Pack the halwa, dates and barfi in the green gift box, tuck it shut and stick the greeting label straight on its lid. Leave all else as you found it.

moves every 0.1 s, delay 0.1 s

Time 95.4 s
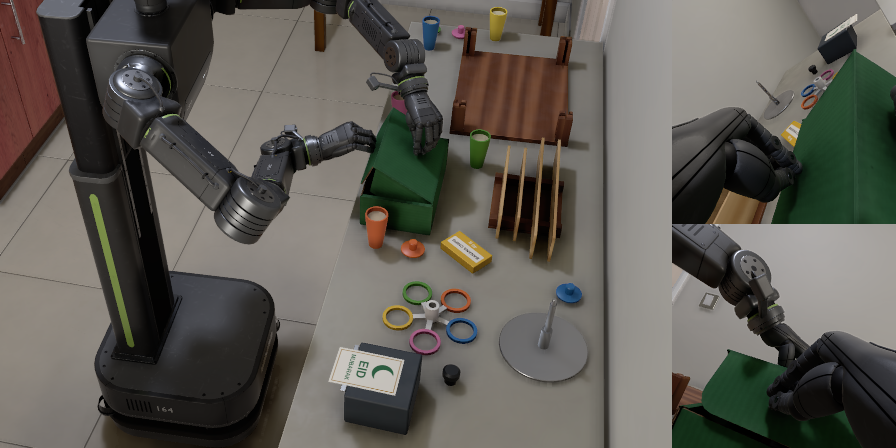C542 R522781623579548539557419486000t511534605i518541605m503542605r490539600l478543591e464755539 L548781614505596474465526590000t511462601i520461605m503460605r490461602l477460592e500738710

Rt501504499 Lt498503500
Li501499501
hold
hold
Rt501503499
Li500499500
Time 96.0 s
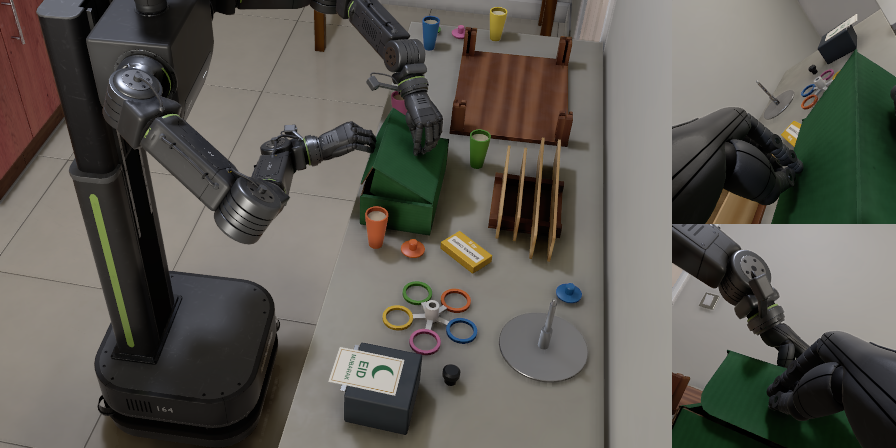C542 R522781623579548539557419486000t511535605i518541605m503542605r490539600l478543591e464755539 L548781615505596474465526590000t511463601i521460605m503460605r490461602l477460592e500738710

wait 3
Rt501504499
Li500500501
hold
hold
Li500501500
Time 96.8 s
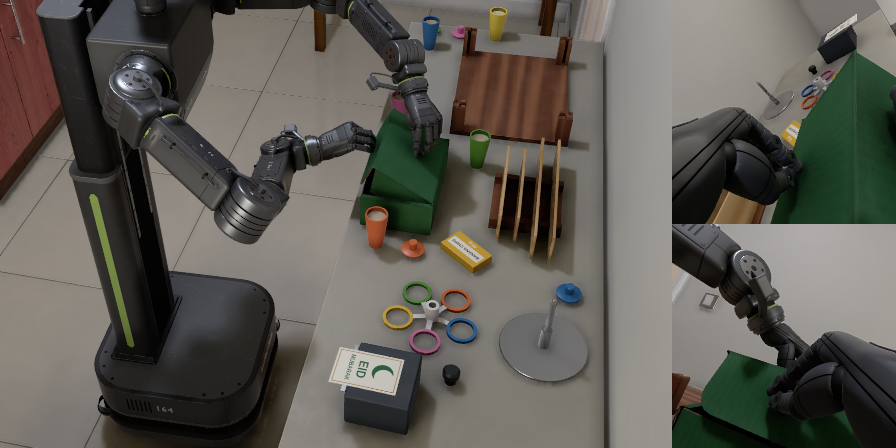C542 R522780623579548539556419486000t512535605i518541605m503542605r490539600l478543591e464755539 L548781615505596474465526590000t511463601i520460605m503460605r490461602l477460592e500738710

hold
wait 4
Li499501499
hold
hold
hold
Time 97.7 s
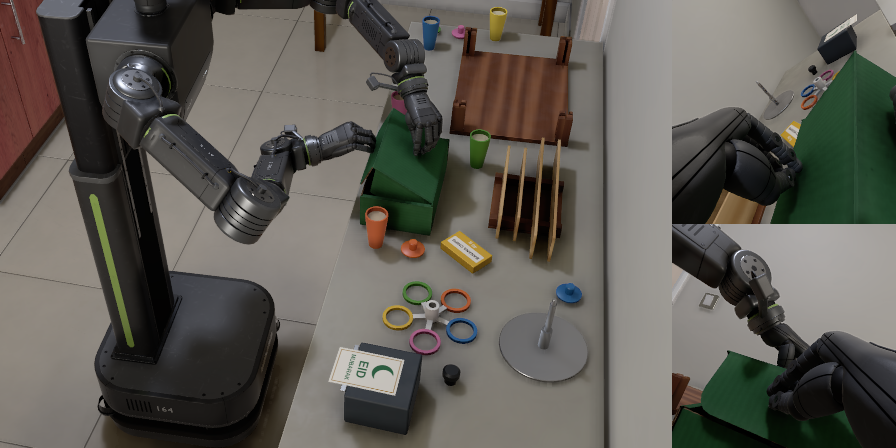C542 R522780623579548539556419486000t512535605i519542605m503542605r490539600l478543591e464755539 L548781614505596474465526590000t511463601i520459605m503460605r490461602l477460592e500738710

Li499502500
hold
Li499502499
hold
Li499503499
hold
